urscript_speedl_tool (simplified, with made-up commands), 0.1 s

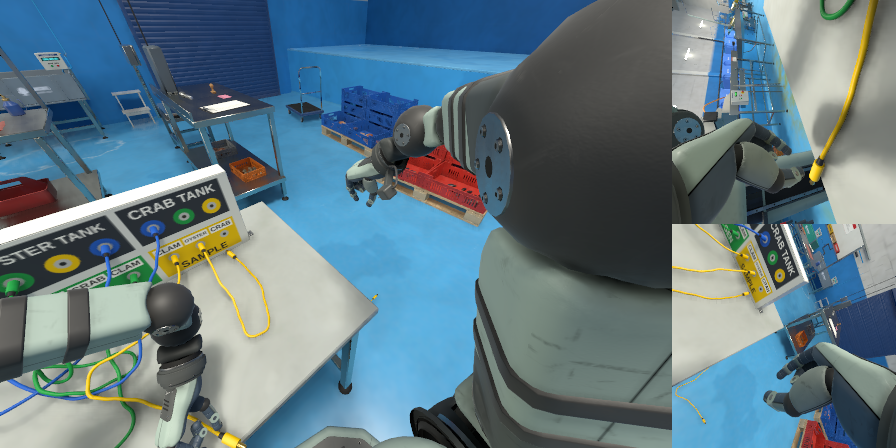R 60 292 411, 13 98 16, -79 1 62, 11, tips 13 23 104, 13 56 105, 5 36 62, -9 34 55. L -214 518 44, 51 83 -21, 32 4 94, 11, tips 12 -23 104, 13 -56 106, 5 -37 62, -8 -34 55. Base. Head -27 41. Camera 1369, 0 66 75, 100 0 0

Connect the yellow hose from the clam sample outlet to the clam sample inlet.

right: speedl(in_tool([0.000, 0.000, 0.000, 0.00, 0.00, 0.00]), a=5)
right: rq_move(221)
right: set_thumb([0.000, 0.000, 0.000])
right: set_index([0.000, 0.000, 0.000])
right: set_middle([0.000, 0.000, 0.000])
right: set_ring([0.000, 0.000, 0.000])
left: speedl(in_tool([0.025, 0.021, 0.034, -0.02, -0.01, -0.04]), a=5)
left: rq_move(221)
left: set_thumb([0.000, 0.000, 0.000])
left: set_index([0.000, 0.000, 0.000])
left: set_middle([0.000, 0.000, 0.000])
left: set_ring([0.000, 0.000, 0.000])
set_base([0.000, 0.000, 0.00])
set_head([0.00, 0.00])
